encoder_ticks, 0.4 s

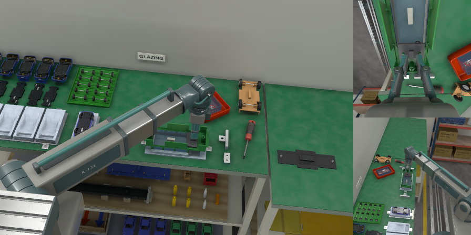R joints 46 93 92 92 1 -93 43, 495 -459 90, 0 1 -100, 100 2 0, 19. Torso joints 599. Base. Camera -562 -425 1337, 67 2 -74, 9 -99 5
2572,3101,92,92,2054,988,2538,19,599,0,0,2048

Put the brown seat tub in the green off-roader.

2559,3124,138,138,2055,967,2317,19,599,0,0,2048
